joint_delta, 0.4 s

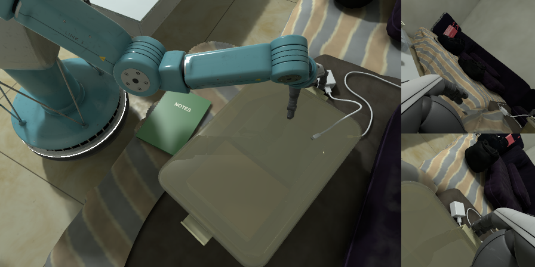R joints 69 26 9 57 33 -73 -58, 735 -467 144, 9 -23 -97, 86 51 -4, 96, tips 12 -13 122, 20 108 123, 4 107 125. L joints -35 31 -23 122 21 30 62, 295 104 139, 42 -90 -13, -91 -42 2, 96, tips 15 12 123, 21 -106 124, 4 -106 125. Torso joints 22. Camera 417 -763 714, 7 44 -89, 96 -27 -6

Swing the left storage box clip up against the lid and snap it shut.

R469500520514524515480494t503511502i501497501m500499500 L500499500502500497498500
